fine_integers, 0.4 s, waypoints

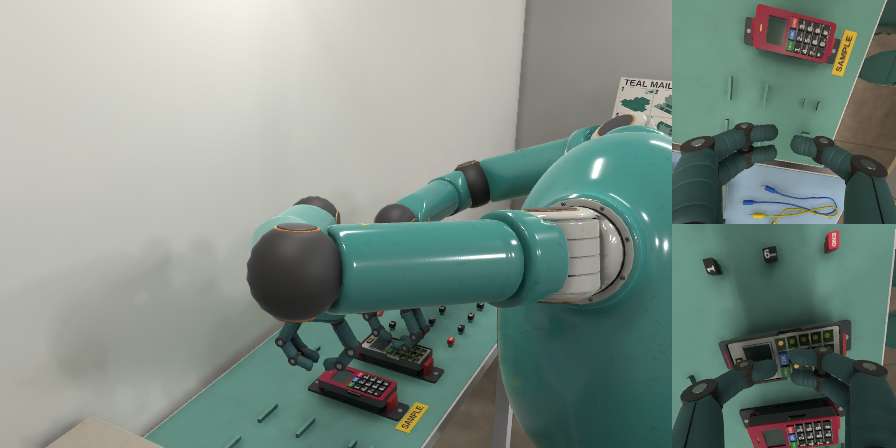R 346 1 843, 0 1 -100, -99 13 0, 12, tips 0 -15 130, 12 14 130, -12 14 130. L 347 249 940, -1 0 -100, -99 -14 1, 12, tips 0 15 130, 12 -14 130, -12 -14 130. Base. Camera -147 1015 1555, 48 -79 -39, -86 -51 -2
34643,70,84321,-20649,23603,106,1172,0,-1509,12987,1151,1372,13042,-1152,1375,13046,34746,24918,94048,23666,-20576,-86,1193,0,1506,12963,1152,-1393,13039,-1151,-1402,13034,0,0,0

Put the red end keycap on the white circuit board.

30587,-6034,85118,-21476,22858,135,1201,0,-1452,12995,1152,1383,13033,-1152,1336,13044,34744,24913,94051,23667,-20577,-85,1137,0,1587,12970,1151,-1445,13049,-1152,-1351,13023,3,1,0
